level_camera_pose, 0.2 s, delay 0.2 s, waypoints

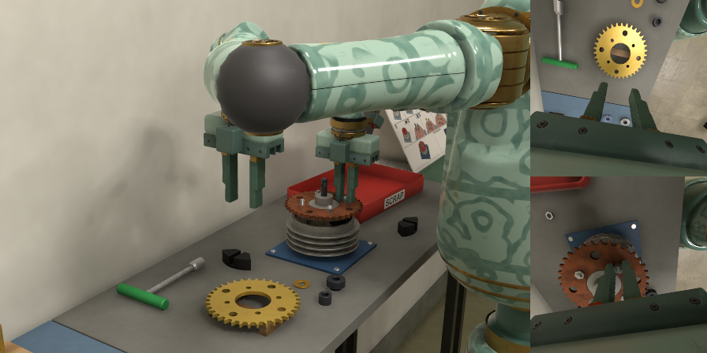R 155 449 1228, 0 100 0, 85 0 -52, 12. L -31 351 953, 0 100 0, 83 1 -56, 34. Base. Camera 1402, 0 32 95, 100 0 0
R539612557500600500585500448012 L492588488500600500583501444034 B500500500

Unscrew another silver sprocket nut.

R539612557500600500586500448002 L493588488500600500583500444033
